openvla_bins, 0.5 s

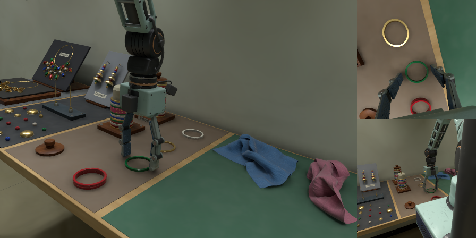R -98 94 695, -9 94 33, 78 27 -56, 89. Base. Camera 355, 9 -94 -34

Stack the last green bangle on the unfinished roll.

128 131 129 128 128 128 125 128 128 128
